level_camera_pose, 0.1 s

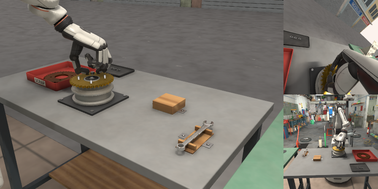R -182 328 960, -1 100 -1, 98 1 19, 8, tips 24 46 154, 25 88 156, 9 62 105, -14 57 94, -30 55 84. Base. Camera 409, -1 39 92, 100 1 0
R455582490499600499598501519008t500500500i500500500m500500500r500500500l500500500 B500500500

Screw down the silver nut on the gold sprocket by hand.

R455582490499600501589500546008i500499500m500501500
